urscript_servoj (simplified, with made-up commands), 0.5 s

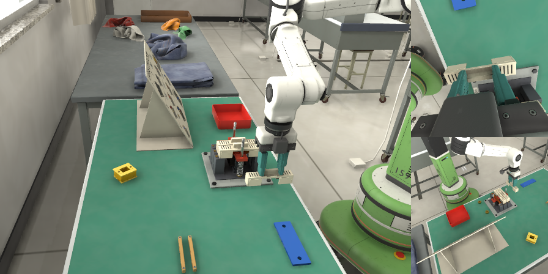R joints 37 83 -117 103 77 -66 2, 837 50 97, 0 0 -100, 93 -36 0, 43. Torso joints 525. Base. Camera 1409 638 639, -46 -74 -49, -86 50 4
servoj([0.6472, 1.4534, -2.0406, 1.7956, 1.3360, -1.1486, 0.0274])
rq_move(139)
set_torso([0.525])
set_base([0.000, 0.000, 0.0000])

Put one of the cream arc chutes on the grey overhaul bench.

servoj([0.6188, 1.3700, -2.1017, 1.6990, 1.2721, -1.0869, 0.0099])
rq_move(101)
set_base([0.000, 0.000, 0.0002])
